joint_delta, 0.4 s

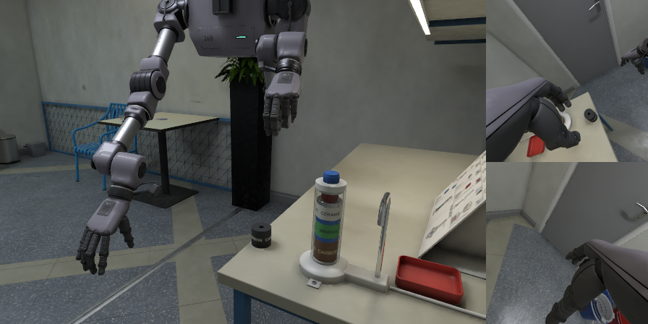R joints 39 -6 19 164 22 -165, 619 -82 787, 0 0 -100, 100 0 0, 96, tips 15 -12 123, 26 105 124, 5 106 125, -16 106 122, -40 102 103. L joints -1 -4 138 -4 -100 -3, 401 260 1089, 0 0 -100, -100 0 0, 48, tips 15 -15 124, 23 -78 125, 5 -79 125, -11 -40 66, -27 -37 60. Torso joints 601. Base. Camera 1162 443 1226, -91 -32 -28, -33 94 0

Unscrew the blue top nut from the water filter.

R508499485493492508500 L511559481547507543499t500500500i500500500m500500500r500500500l500500500 B500500500
